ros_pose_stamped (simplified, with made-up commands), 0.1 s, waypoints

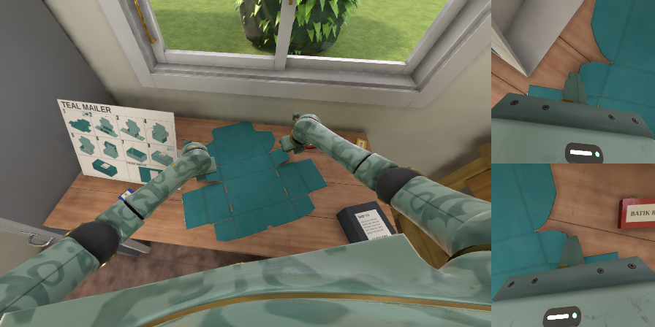R 559 -280 45, 34 0 -94, 12 -99 5, 0. L 500 94 44, 33 10 -94, 13 -99 -6, 0. Base. Head -10 56. Camera 107 -13 672, 55 -10 -83, -17 -98 0
right_pose: {position: {x: 0.5590, y: -0.2797, z: 0.0449}, orientation: {x: 0.983, y: 0.065, z: 0.172, w: 0.013}}
right_gripper: {position: 0.0000}
left_pose: {position: {x: 0.5003, y: 0.0938, z: 0.0443}, orientation: {x: -0.983, y: -0.059, z: -0.170, w: 0.039}}
left_gripper: {position: 0.0000}
base: {forward: 0.0000, left: 0.0000, turn_left: 0.000}
head: {pan: -0.175, tilt: 0.983}

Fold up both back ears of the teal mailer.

right_pose: {position: {x: 0.5601, y: -0.2853, z: 0.0179}, orientation: {x: 0.983, y: 0.065, z: 0.172, w: 0.006}}
right_gripper: {position: 0.0004}
left_pose: {position: {x: 0.5001, y: 0.0998, z: 0.0182}, orientation: {x: -0.982, y: -0.063, z: -0.172, w: 0.035}}
base: {forward: 0.0002, left: 0.0000, turn_left: 0.000}
head: {pan: -0.165, tilt: 0.985}
